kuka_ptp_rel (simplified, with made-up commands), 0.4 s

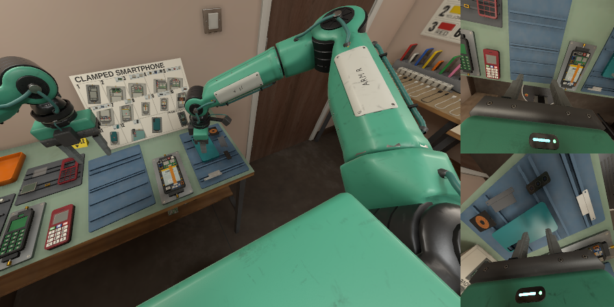R joints 110 29 -126 101 -80 61 -4, 600 -150 60, 7 0 -100, -93 37 -7, 36. L joints 95 40 -84 103 -85 97 -116, 575 169 193, 0 0 -100, 0 -100 0, 58. Torso joints 583. Base. Camera 127 -35 552, 59 -29 -75, -44 -90 0

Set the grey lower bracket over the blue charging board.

R: PTP_REL {A1 -1.07, A2 6.23, A3 -0.13, A4 -1.78, A5 -2.59, A6 0.32, A7 37.94}
L: PTP_REL {A1 0.17, A2 -0.06, A3 0.09, A4 -0.08, A5 0.16, A6 0.17, A7 0.00}
SET_torso({t1 -2.1})
